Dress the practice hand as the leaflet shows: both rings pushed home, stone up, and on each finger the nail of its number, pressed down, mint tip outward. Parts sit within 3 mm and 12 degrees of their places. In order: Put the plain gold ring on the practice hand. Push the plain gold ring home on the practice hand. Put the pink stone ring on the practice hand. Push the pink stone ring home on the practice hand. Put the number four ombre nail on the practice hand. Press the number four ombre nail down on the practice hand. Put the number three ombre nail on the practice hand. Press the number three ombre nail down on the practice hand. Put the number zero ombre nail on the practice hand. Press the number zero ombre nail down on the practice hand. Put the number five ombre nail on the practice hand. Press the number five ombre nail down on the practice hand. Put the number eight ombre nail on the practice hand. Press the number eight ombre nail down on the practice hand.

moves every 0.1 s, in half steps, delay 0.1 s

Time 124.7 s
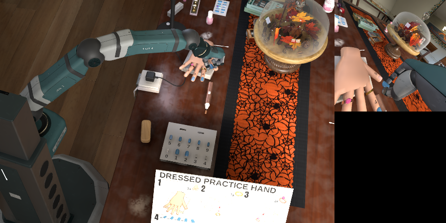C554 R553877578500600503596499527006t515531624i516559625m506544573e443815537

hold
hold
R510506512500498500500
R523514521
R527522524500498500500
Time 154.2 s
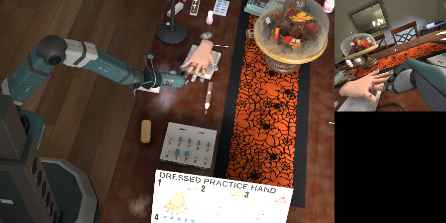C554 R526884574547547574584499446000t515540626i517551625m507544568e413804530

Rt501513496i502489496m500500497
Rt501514495i502488495m500500497
Ri502487495m500500497
Rm500501498
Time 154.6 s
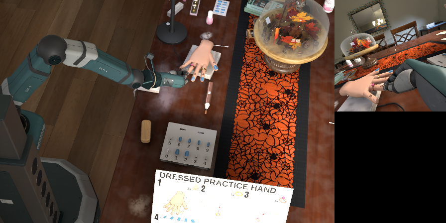C554 R526884574547548574584500446000t515541625i517551626m507544564e413804530

Rm500501498
R500506498
hold
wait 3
R500498500t502521492i504481492m500500501
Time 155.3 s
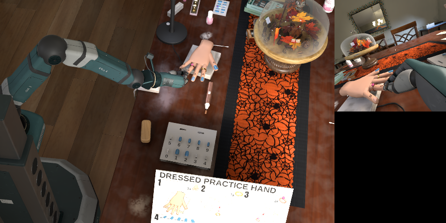C554 R526884574547547574584499446000t515541625i517551625m507545563e413804530

R500492498t502519492i503482492m500499503
R499484494t501508497i501494498m500499507
R495476489500502500500t500495499i499506500m500499507
R488472484t501490500i499509500m500500506
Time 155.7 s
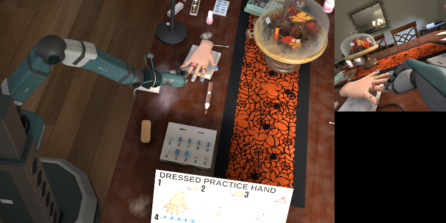C554 R526881573547548574584500446000t514541625i517551626m507544567e411802529

R487474480500502500500i499511500m500500505
R492482487i499508500
hold
hold
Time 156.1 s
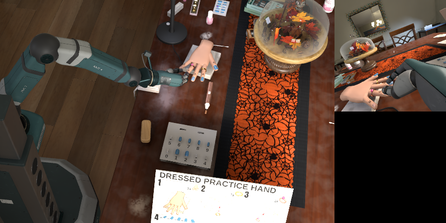C554 R524877570549548573584500445006t515532625i516561625m507544574e407800527

hold
R501494518500498500500
R503490539502494500500
R502488547502494500500
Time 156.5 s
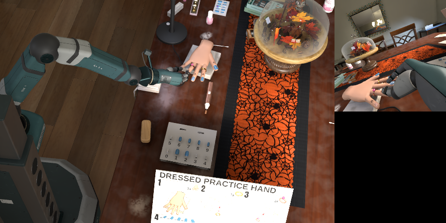C554 R524876575547547575585500447006t515532625i515562625m507544574e408800528

R502486545502494500500
R500488540500494500500
R500492532500496500500
R499496518
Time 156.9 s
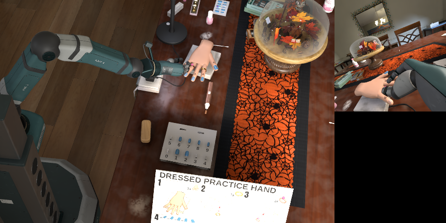C554 R524874583544547577587501450006t515532625i515562625m507544574e408801531

R499498508
R500500502500500500500
hold
hold
B497500501
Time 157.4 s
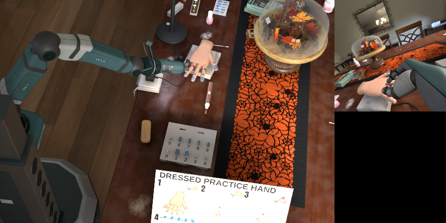C554 R524873583543547577587501451006t515532625i515562625m507544574e408801531

B490500504
B482500507
B475500509
B469500511
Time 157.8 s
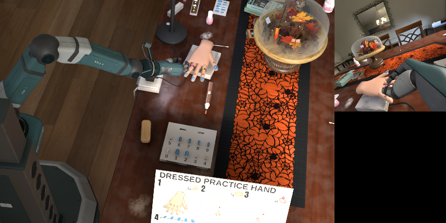C554 R522874579542547578588501452006t515532625i515562625m507544574e407801525

B462499514
B456499516
B450499516
B445499518
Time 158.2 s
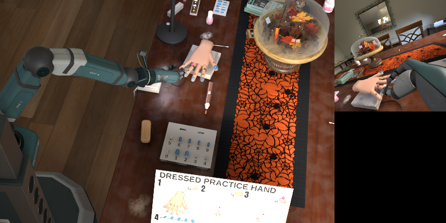C554 R517873568539547579590501456006t515532625i515562625m507544574e404801509

B440499521
R498498500 B436499521
B433499523
B430498525
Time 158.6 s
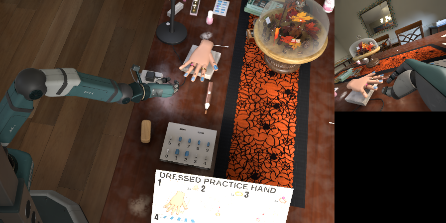C554 R510873551533547582592501462006t515532625i515562625m507544574e402801484

R500500502 B429498525
B428498524
B427498524
B427498524
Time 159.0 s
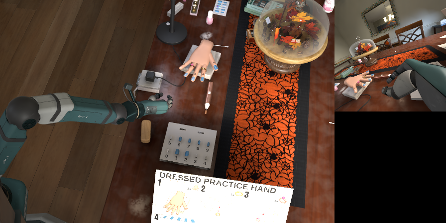C554 R503873529526547584595501470006t515532625i515562625m507544574e401801457

B428499523
B430499523
R500500500 B433498524
B436498523
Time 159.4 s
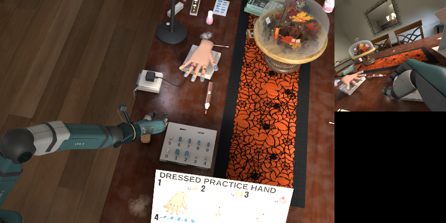C554 R499873509520547586597501477006t515532625i515562625m507544574e402801430

B440499519
B444499517
R500500500 B450499518
B455499516
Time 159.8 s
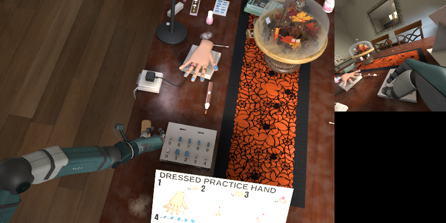C554 R497873494515547587598501482006t515532625i515562625m507544574e405801408

B461499513
B468499510
B475500508
B481500505
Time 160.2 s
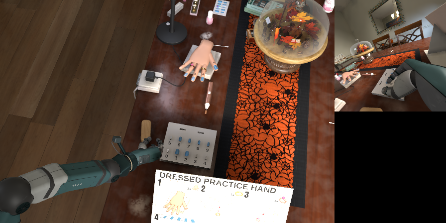C554 R497873485513547587599501485006t515532625i515562625m507544574e407801395

B488500504
R500500500
hold
hold
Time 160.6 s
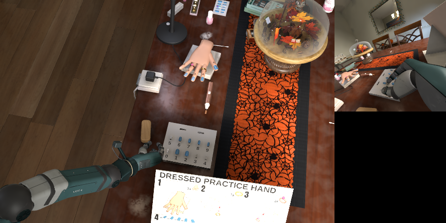C554 R497873483512547587599501486006t515532625i515562625m507544574e407801392

hold
R504500501 B500500500
R521508507500502500500
R542516514502504500500
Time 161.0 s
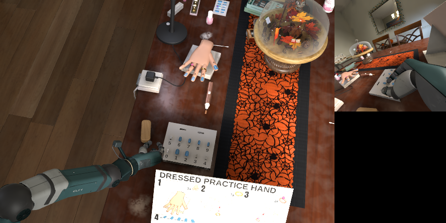C554 R500874484513547587599501485006t515532625i515562625m507544574e409802393

R562524521502506502500
R574528520502506502500
R578530517502506500500
R577530515504506501500
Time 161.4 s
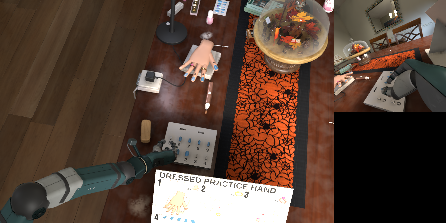C554 R515880489516546587598502481006t515532625i515562625m507544574e418812399

R565532509504506501500
R552534503502504500500
R538532499500504500500
R527528498
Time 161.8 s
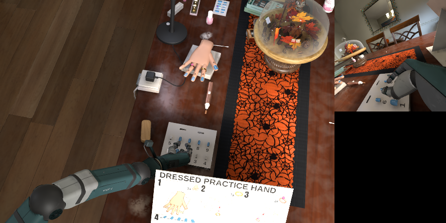C554 R525887490518545587597503478006t515532625i515562625m507544574e426822403

R514518498
hold
hold
hold
hold
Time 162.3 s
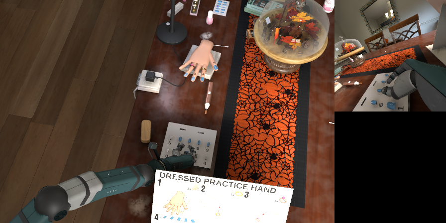C554 R526889490519545587597503477006t515532625i515562625m507544574e427824403

hold
R500500498
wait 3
R516506512504500501500
R535512525506502499500
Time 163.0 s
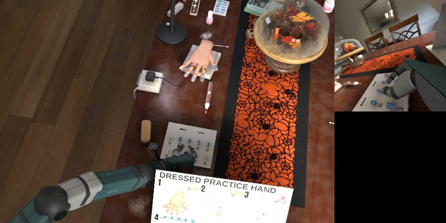C554 R527889490519545587597503477006t515532625i515562625m507544574e428825404

R544518532506502499500
R544516532506502499500
R537518525
R528524518504502499500
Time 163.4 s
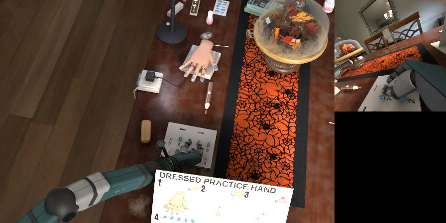C554 R536892497520541589597504476006t515532625i515562625m507544574e433839408

R515524508
R506522503
hold
R500506498500500500500m499500501
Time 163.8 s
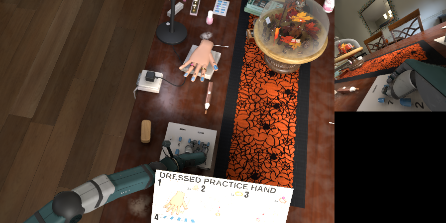C554 R538896499521539590597503476006t515532625i515562625m507543574e434844409

hold
hold
hold
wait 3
Rm501501501
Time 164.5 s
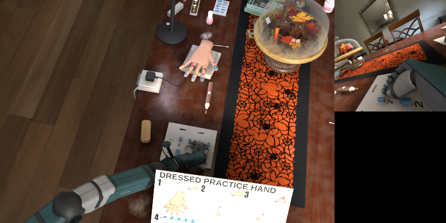C554 R539897499521540589597503476006t515532625i516562625m506543574e435844409

R500506502
hold
R498506500
hold
hold
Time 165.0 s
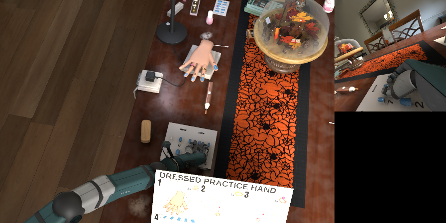C554 R539897499521540589597502476006t515532625i515562625m506544575e435844409

R498508502
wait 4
R500510502
Rm499500500
hold
R498508502
Rm500501500
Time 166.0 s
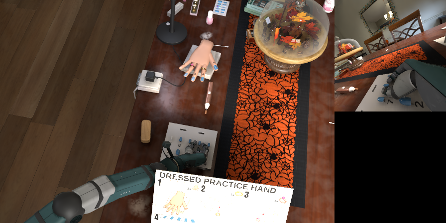C554 R539897499521540589597502476006t516532625i516562625m505544574e435844409

hold
R498504502
R498502502t499507499i500496500
Rm501500500
Ri501496500
Rt500504500i500495500
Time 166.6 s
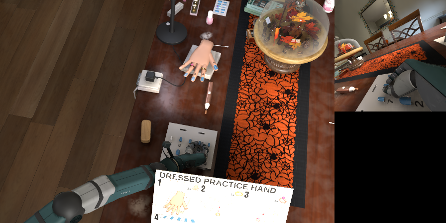C554 R539897499521540589597503476000t515537624i516559626m506544574e435844409

Rt501500500i500499500
Rm500500499
Ri500499499
hold
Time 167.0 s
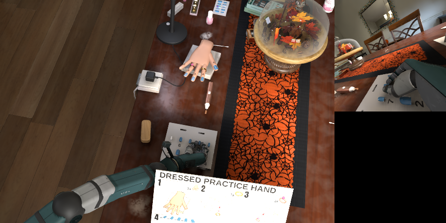C554 R539897499521540589597503476000t515537624i516559626m506544573e435844409

Rm500500499
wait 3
R500500502
R500498502
R498496502
R498494500
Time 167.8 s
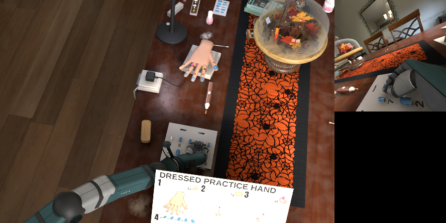C554 R539897499521540589597503476000t515536624i516559626m506544572e434844409

R498492500t500501500
R500492500
R500490502
hold
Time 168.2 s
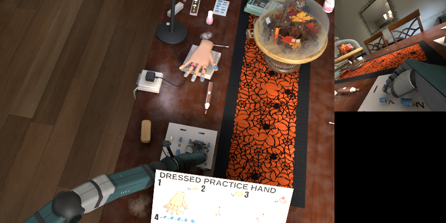C554 R538895499521539589597503476000t515536625i516558625m506544572e434843408

Ri500498500
hold
hold
R498484500t500502499
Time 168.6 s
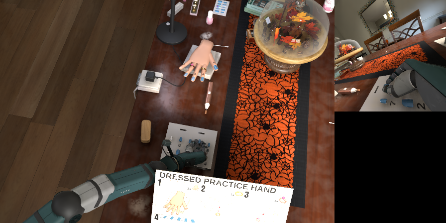C554 R538895499521539590597503476000t515536625i516558626m506544572e434842408

R494466503
R480452511500496500500
R465448521500494500500
R448444525500492500500t500501500
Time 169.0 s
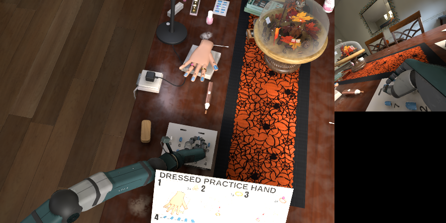C554 R536887501520539590597503477000t515537624i516558626m506544572e431836408

R437448519498492500500
R432460495
R434472465498498502500
R437482445496500501500
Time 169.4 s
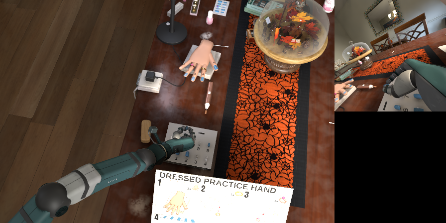C554 R522878501516540590598503482000t515536624i516558626m506544572e423821405

R438490435494500501500
R441494431
R443492431496502501500
R447494434494502501500
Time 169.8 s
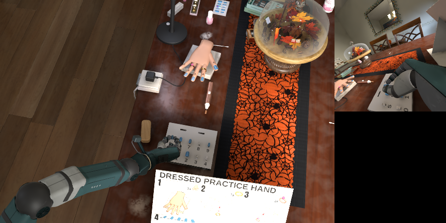C554 R510875487516542589598503481000t515536624i516558626m506544572e414806396

R448494438
R453494447496500501500
R460496456496500501500
R469498465
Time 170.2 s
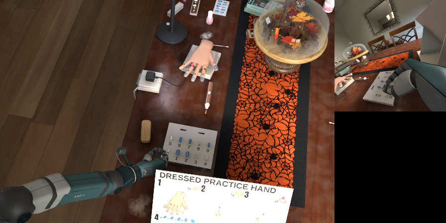C554 R499874474517545588598503480000t515536624i516558626m506544572e406798388

R476498472498500502500
R486498484
hold
hold
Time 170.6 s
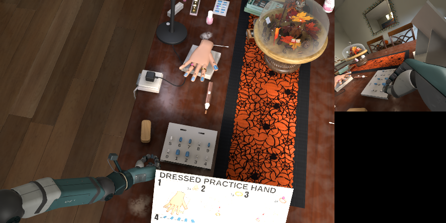C554 R495873469517546587598503479000t515536624i516558626m506544572e403796386

R500500502500500500500
R500500500
B501500500
B505500499
B511500497
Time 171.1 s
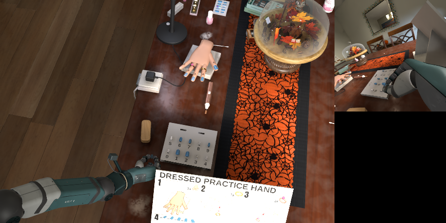C554 R495873470517546587598503479000t515536624i516558626m506544572e403796386

B516500495
B522500493
B527500491
B533500490
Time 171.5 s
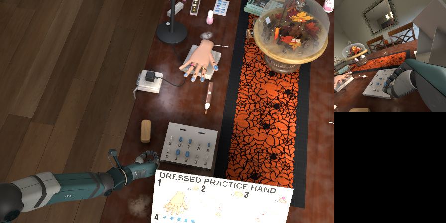C554 R495873475518546587597503478000t515536624i516558626m506544572e401796395

B538500489
B542499487
B546499485
B551499486
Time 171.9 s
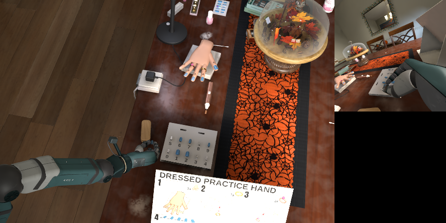C554 R495873488522546586596503474000t515536624i516558626m506544572e399796410

B556499485
B559499483
B562499482
B566499481
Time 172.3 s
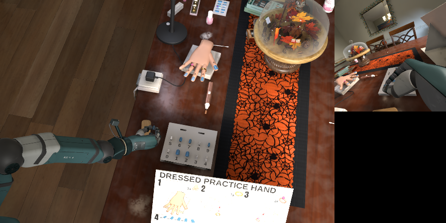C554 R496873507526546585595503469000t515536624i516558626m506544572e396796433

B569499480
B570499479
B571498478
B573498478
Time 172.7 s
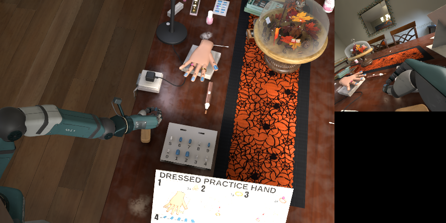C554 R498873527532546583593503463000t515536624i516558626m506544572e394796461

B575499480
B575499480
B576498477
R502500498 B575498477
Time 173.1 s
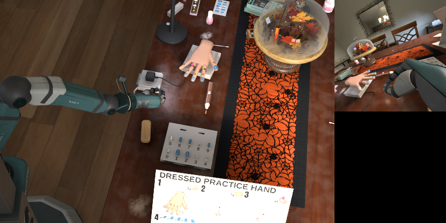C554 R502873550537546580590503457000t515536624i516558626m506544572e394796491

B574498479
B573498480
B572499480
B570499481
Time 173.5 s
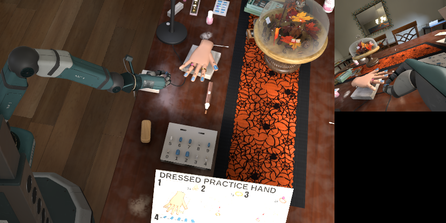C554 R507873570542546578587503452000t515536624i516558626m506544572e395796520

B567499480
B564498480
B561499482
R498500500 B558499484
